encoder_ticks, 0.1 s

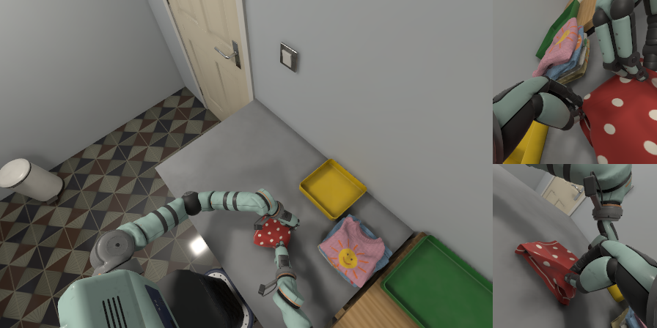R joints 57 55 -59 119 52 -44 50, 487 -37 57, 15 32 -93, 64 69 34, 0, tips 14 38 102, 14 49 105, 4 45 104. L joints 61 24 -34 85 76 -82 18, 583 2 52, 4 -5 -100, -58 82 -6, 0, tips 15 -37 102, 22 -47 105, 4 -43 104. Torso joints 193. Base. Camera 394 -127 983, 22 43 -88, 78 -61 -11
2701,2672,1381,3400,2638,1551,2615,0,14,38,102,14,49,105,4,45,104,2736,2317,1658,3014,2910,1111,2253,0,15,-37,102,22,-47,105,4,-43,104,193,0,0,2048

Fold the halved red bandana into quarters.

2706,2672,1382,3405,2641,1545,2621,0,16,57,92,17,31,97,4,39,101,2738,2321,1659,3025,2911,1102,2271,0,16,-57,91,16,-30,97,4,-38,101,193,0,0,2048
